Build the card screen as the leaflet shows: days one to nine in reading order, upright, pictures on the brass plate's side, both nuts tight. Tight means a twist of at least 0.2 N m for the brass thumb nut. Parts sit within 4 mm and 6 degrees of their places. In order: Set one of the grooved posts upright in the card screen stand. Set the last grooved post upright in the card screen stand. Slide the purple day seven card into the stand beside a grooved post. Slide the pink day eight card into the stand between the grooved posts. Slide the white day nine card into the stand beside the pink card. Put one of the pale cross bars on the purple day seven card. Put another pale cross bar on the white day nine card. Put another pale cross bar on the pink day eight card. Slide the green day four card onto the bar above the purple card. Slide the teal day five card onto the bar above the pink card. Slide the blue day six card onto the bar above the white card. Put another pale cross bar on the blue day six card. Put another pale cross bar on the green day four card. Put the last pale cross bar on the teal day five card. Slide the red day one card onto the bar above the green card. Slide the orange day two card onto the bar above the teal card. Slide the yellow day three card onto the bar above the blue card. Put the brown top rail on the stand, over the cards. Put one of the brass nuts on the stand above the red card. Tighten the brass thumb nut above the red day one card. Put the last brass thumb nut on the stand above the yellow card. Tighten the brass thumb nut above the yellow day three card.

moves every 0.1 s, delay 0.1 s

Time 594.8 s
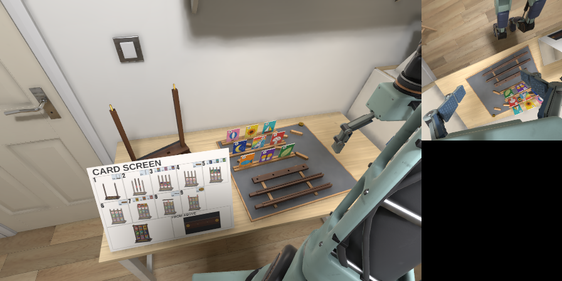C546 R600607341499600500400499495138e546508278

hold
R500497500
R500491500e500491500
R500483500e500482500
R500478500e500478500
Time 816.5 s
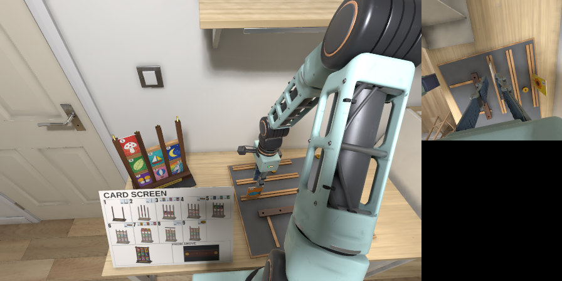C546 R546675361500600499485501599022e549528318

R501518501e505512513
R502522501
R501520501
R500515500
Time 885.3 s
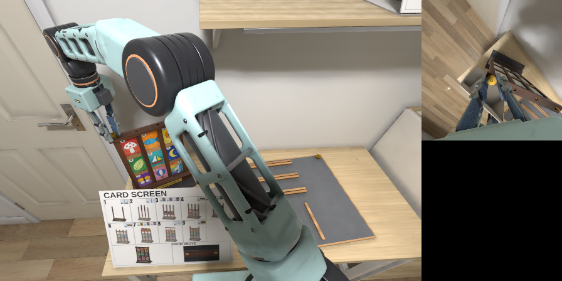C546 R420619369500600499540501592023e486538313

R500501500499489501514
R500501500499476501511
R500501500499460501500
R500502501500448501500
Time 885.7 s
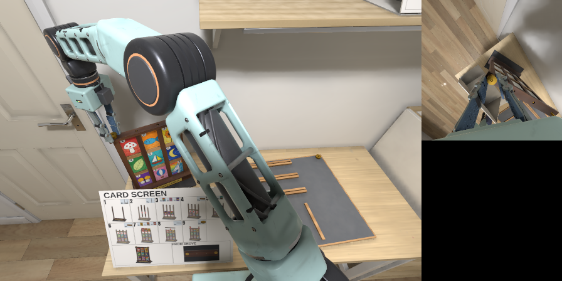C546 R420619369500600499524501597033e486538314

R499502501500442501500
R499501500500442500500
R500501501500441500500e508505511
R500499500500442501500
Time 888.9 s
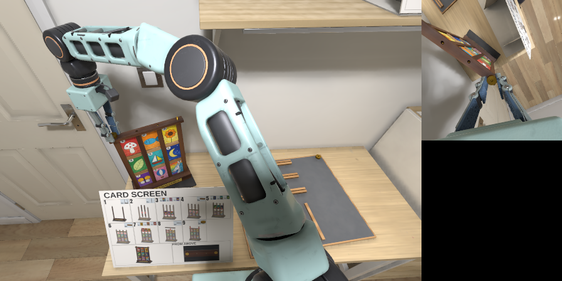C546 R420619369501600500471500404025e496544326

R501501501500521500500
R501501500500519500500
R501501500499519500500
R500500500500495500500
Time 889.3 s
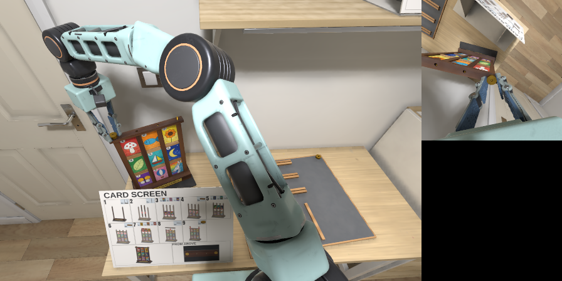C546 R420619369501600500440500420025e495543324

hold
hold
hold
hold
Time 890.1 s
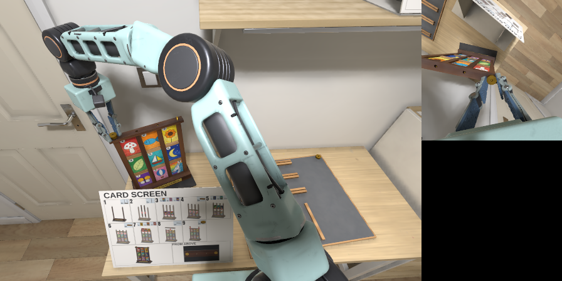C546 R420619369501600500439500420024e494543324

R500500500500507500500
R500500500500507500500
R500500500500505500500
hold
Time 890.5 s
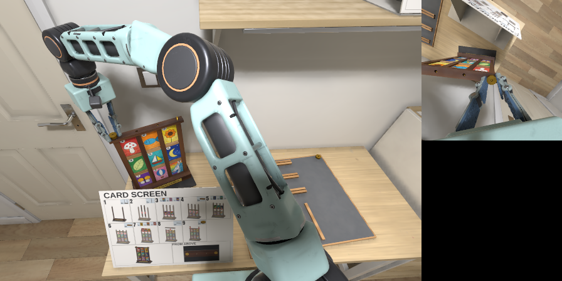C546 R420619369501600500432500426024e494543324

hold
R500500500500503500500
R500500500500506500500
R500500500500507500500
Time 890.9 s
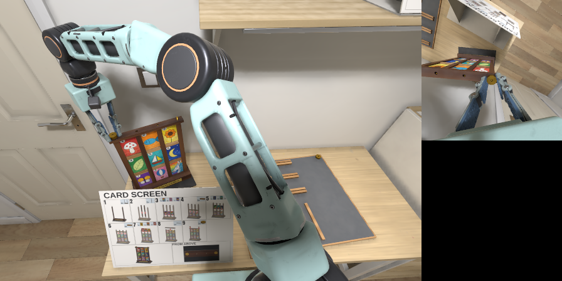C546 R420619369501600500430500429024e494543324

R500500500500507500500
R500500500500507500500
R500500500500507500500
R500500500500505500500
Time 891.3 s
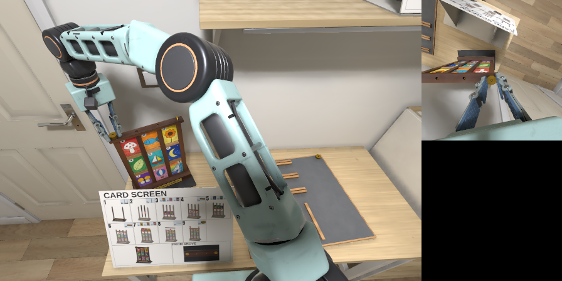C546 R420619369501600500423500436024e494542323

hold
hold
R500500500500503500500
R500500500500506500500
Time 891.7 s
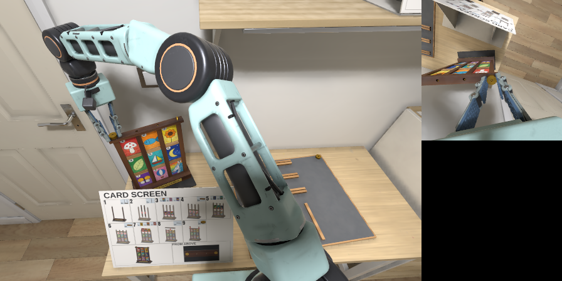C546 R420619369501600500421500439024e494542323

R500500500500507500500
R500500500500507500500
R500500500500507500500
R500500500500507500500
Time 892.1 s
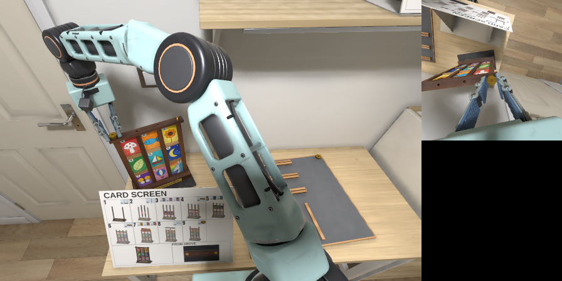C546 R420619369501600500415500447024e493542323

hold
R500500500500502500500
hold
hold
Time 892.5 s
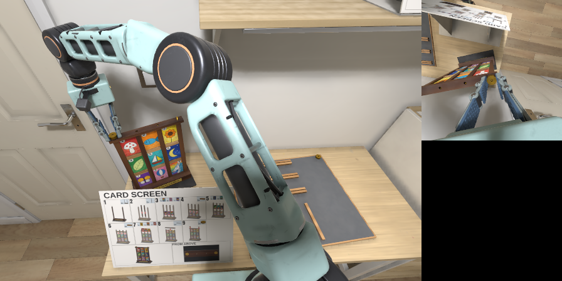C546 R420619369501600500412500452024e493542322

R500500500500503500500
R500500500500506500500
R500500500500507500500
R500500500500507500500
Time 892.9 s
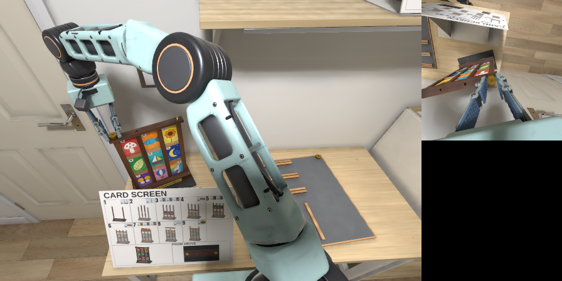C546 R420620369501600500410501457024e493542322

R500500500500507500500
R500500500500507500500
R500500500500505500500
hold
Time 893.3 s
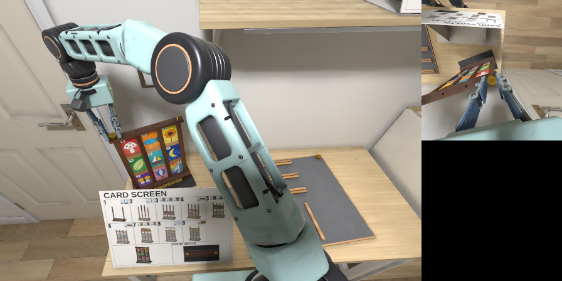C546 R420620369501600500406501465024e493541322

hold
R500500500500501500515
R500500500500501500512
hold
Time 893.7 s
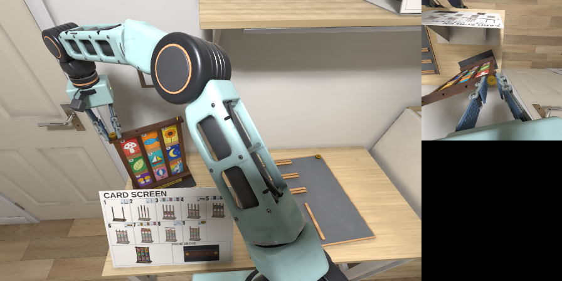C546 R420620369501600500406501466026e493541322

hold
hold
hold
R502488500
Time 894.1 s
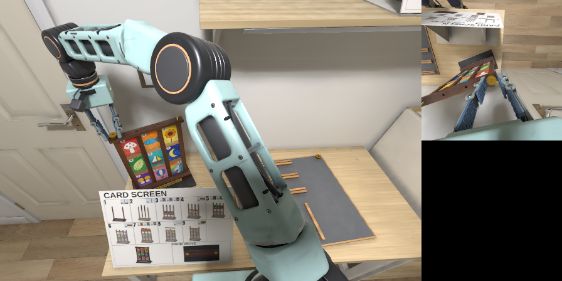C546 R420619369501600500406501466035e492541321

R506477499500498500500
R523480497500495500500e523482496
R541492496500493500500
R551505496500492500500
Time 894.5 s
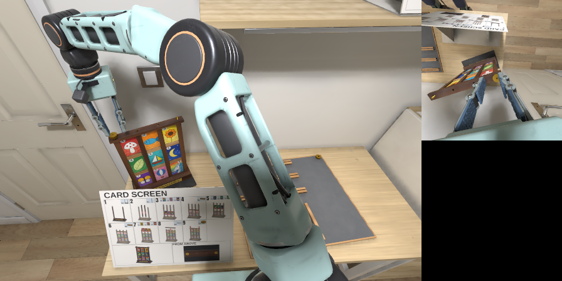C546 R427613369501600500408501462036e497537320

R550515496499491500500
R548523499499491500500
R546527504500492500500
R546530507500492499500
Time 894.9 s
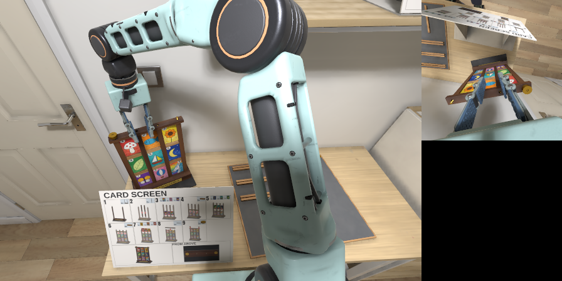C546 R448620368500600500413500450036e514527317

R543531508499491499500e525500506
R542531509499491500500e524503508
R542531511500492500500e522504507
R543531513500492499500
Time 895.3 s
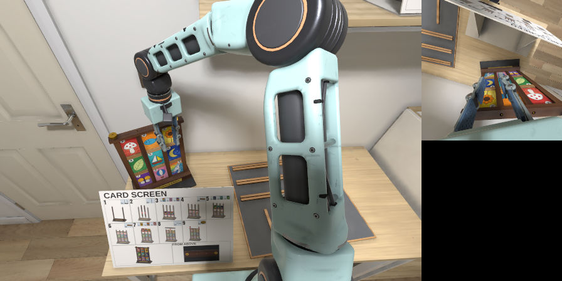C546 R467634371500600499421500439036e525526318

R542530514500492499500
R542528516500492500500
R543527518500491500500
R544525521500491500500
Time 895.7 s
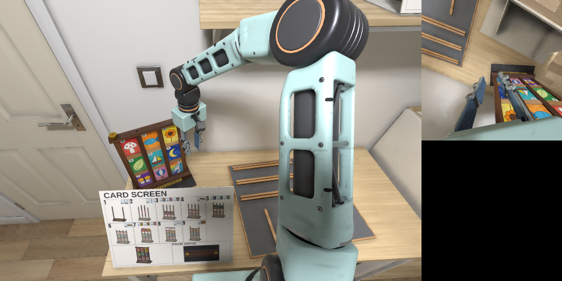C546 R486646378500600499429500430036e534529322

R543523522501492500500
R543520524501492500500e524516512
R544519525500492499500e525519513
R542518525500492499500
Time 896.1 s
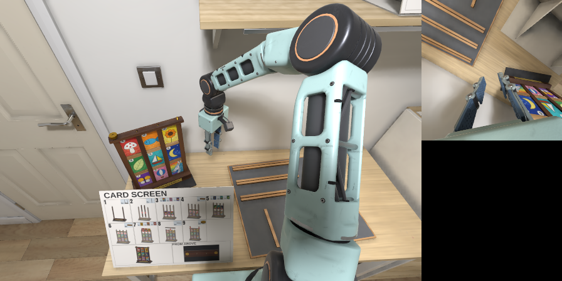C546 R504656388500600499439499421036e544536328

R538516523501493500500
R532513520501494500500
R526510516501495500500
R518508511501496499500
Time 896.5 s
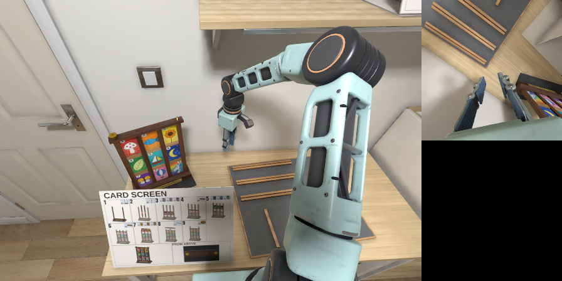C546 R520663397500600499447499415036e553544332

R512505507
R505502504500499500500
hold
hold
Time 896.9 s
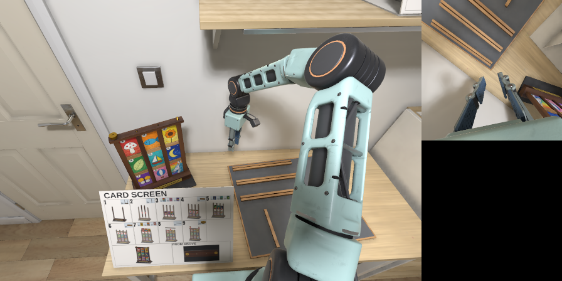C546 R524665400500600499450499413036e555547333

hold
hold
hold
B500497500
B500492500
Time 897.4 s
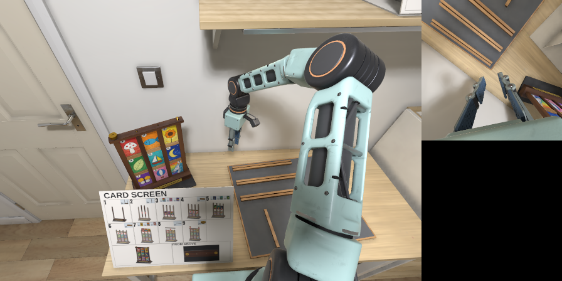C546 R524665400500600499450500413036e555547333

B499486500
B499481500
B499477500
B498473500
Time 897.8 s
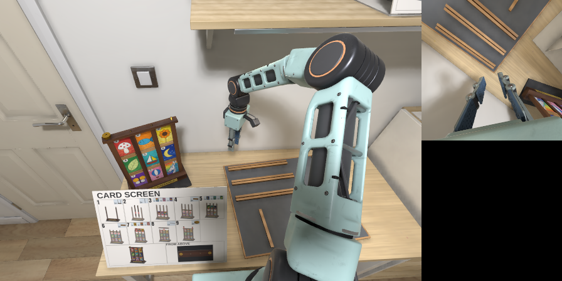C546 R524665400500600500450500413036e555547333

B498469499
B498466499
B498465500
R500500500 B498464500
